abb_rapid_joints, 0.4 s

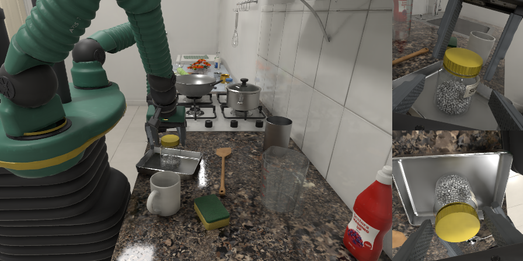R joints 23 39 52 136 132 -9 -17, 345 31 101, 4 41 -91, -99 11 0, 78. L joints 58 69 25 134 64 40 -8, 333 73 72, 23 -91 -34, -97 -25 0, 100. Torso joints 768. Base. Camera 391 -767 496, 5 91 -41, 100 -5 1
T_ROB_R: MoveAbsJ [22.9,38.5,51.7,136.1,131.6,-9.5,-17.4], vmax, fine, tool0;
T_ROB_R: g_MoveTo 77.7;
T_ROB_L: MoveAbsJ [58.5,69.2,24.9,133.6,64.2,40.1,-7.5], vmax, fine, tool0;
T_ROB_L: g_MoveTo 100.0;
Set_torso [768.5];
Set_base [0.0,0.0,0.0];

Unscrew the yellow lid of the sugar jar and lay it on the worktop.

T_ROB_R: MoveAbsJ [8.3,35.7,49.0,127.0,136.8,-29.4,-11.7], vmax, fine, tool0;
T_ROB_L: MoveAbsJ [56.5,76.8,30.1,132.5,72.5,32.4,-14.5], vmax, fine, tool0;
Set_base [0.0,-0.1,0.0];
